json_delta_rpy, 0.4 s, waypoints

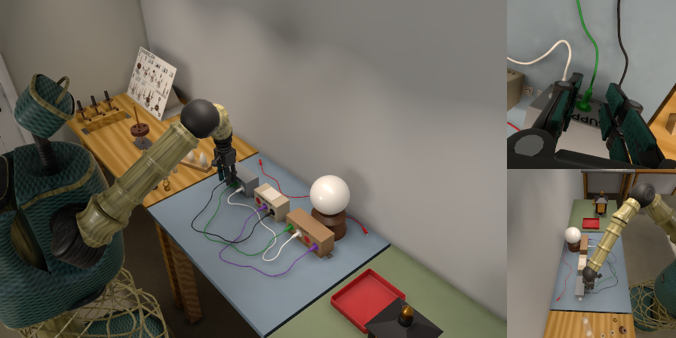R 666 150 99, 1 0 -100, -34 94 0, 34. Camera 212 -1362 1335, 28 74 -61, 92 -39 -6

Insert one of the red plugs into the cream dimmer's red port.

{"arm": {"position": {"x": 31.5, "y": 23.2, "z": 36.8}, "rotation": {"roll": -0.2, "pitch": 0.5, "yaw": 18.1}}}
